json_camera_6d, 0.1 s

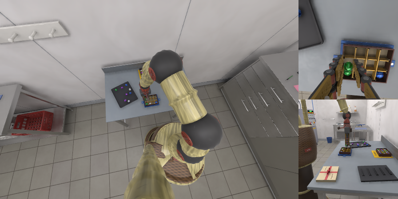R -35 -14 995, -1 37 93, 95 -29 12, 23. Base. Camera 999, 0 -36 -93
{"arm": {"position": [-0.035, -0.014, 0.995], "rotation": [-0.314, -0.883, 0.349, 0.949, -0.290, 0.122], "gripper": 0.023}, "base": [0.000, 0.000, 0.000]}

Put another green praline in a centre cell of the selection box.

{"arm": {"position": [0.010, -0.019, 1.000], "rotation": [-0.314, -0.883, 0.350, 0.949, -0.293, 0.113], "gripper": 0.021}, "base": [0.000, 0.000, 0.000]}
